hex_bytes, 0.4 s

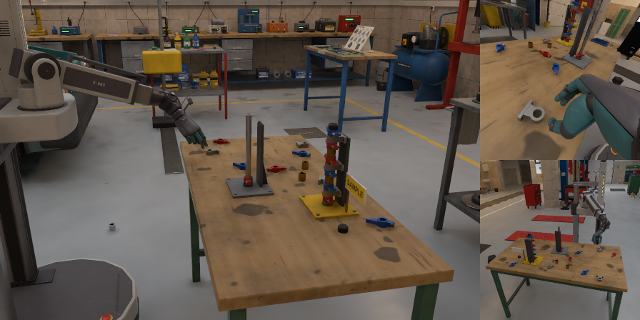R -164 577 1789, 37 90 22, 51 0 -86, 35, tips 15 22 122, 23 73 123, 7 72 123, -9 31 78, -18 32 70. Base. Camera 637, 0 34 94, 100 0 0

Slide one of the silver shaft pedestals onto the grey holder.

7F37A58057D980B81A9EB800800800800800800800800800800800800800800800800800800
